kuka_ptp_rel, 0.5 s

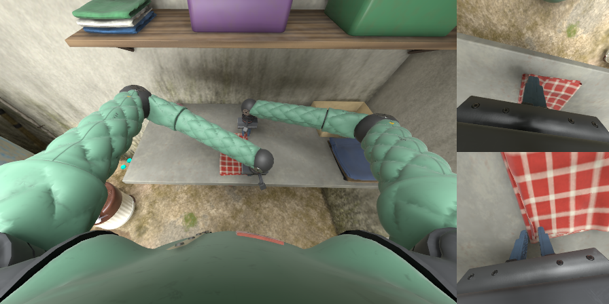R joints 65 35 -89 94 67 -78 62, 770 -111 847, 2 0 -100, 0 100 0, 22. L joints 75 13 -113 120 54 -86 115, 479 -108 880, 22 9 -97, -1 100 9, 0. Torso joints 822. Base. Head 0 55. Camera 138 -3 1570, 57 0 -82, 0 -100 0

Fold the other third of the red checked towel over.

R: PTP_REL {A1 -0.04, A2 -0.04, A3 0.05, A4 -0.13, A5 0.14, A6 0.03, A7 -0.10}
R: GRIP(0.2)
L: GRIP(0.2)
